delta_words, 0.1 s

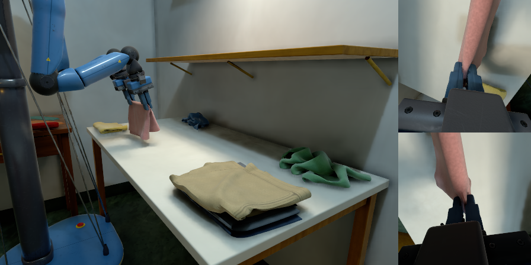R -225 168 1121, 25 95 18, 78 -30 55, 9. L -337 168 1281, 24 95 18, -77 30 -55, 10. Base. Camera 350, 0 25 97, 100 0 0

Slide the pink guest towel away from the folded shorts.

R right 4 away 10 tipaway 1 tipright 1 close 4 L right 4 away 10 tipaway 1 tipright 1 close 5 B500500500
